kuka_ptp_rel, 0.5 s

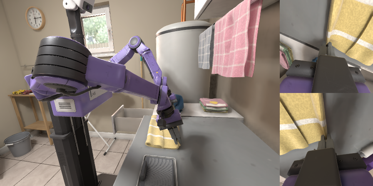R joints 111 38 55 107 -83 -67 1, 544 -146 890, 35 0 -94, 94 1 35, 6. L joints 133 8 28 106 -66 -36 -3, 542 115 890, 36 1 -93, -93 -2 -36, 5. Torso joints 735. Base. Camera 508 -629 1222, -22 94 -25, 98 21 -6

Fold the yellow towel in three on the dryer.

R: PTP_REL {A1 -0.32, A2 3.79, A3 -2.84, A4 13.09, A5 -25.48, A6 -4.50, A7 22.02}
R: GRIP(7.3)
L: PTP_REL {A1 2.71, A2 -2.96, A3 -0.23, A4 12.66, A5 -43.11, A6 -9.33, A7 51.02}
L: GRIP(7.1)
